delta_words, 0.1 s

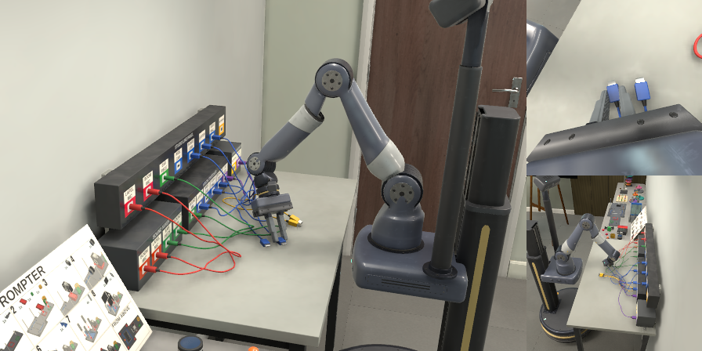R 72 743 1535, 27 82 -51, -89 0 -46, 19. Base. Camera 758, 1 34 94, 100 -3 0

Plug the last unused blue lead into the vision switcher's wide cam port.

R left 1 up 13 away 4 tipaway 2 tipleft 1 close 19 B500500500
